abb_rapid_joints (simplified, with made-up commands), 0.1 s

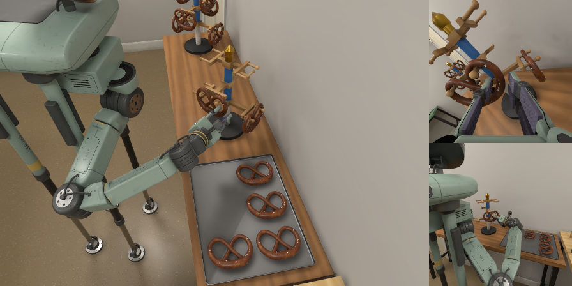R joints 107 68 -82 136 -40 53 -16, 564 11 176, 34 93 -15, 69 -36 -63, 33. Torso joints 603. Base. Camera 636 -739 871, -8 66 -74, 99 12 0
MoveAbsJ [107.2,68.1,-82.3,136.1,-40.0,52.7,-15.8], v10, fine, tool0;
g_MoveTo 32.9;
Set_torso [603.3];
Set_base [0.0,0.0,0.0];

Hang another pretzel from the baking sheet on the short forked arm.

MoveAbsJ [108.4,67.7,-81.8,135.5,-39.0,54.6,-16.4], v50, fine, tool0;
Set_base [-0.1,0.1,0.0];
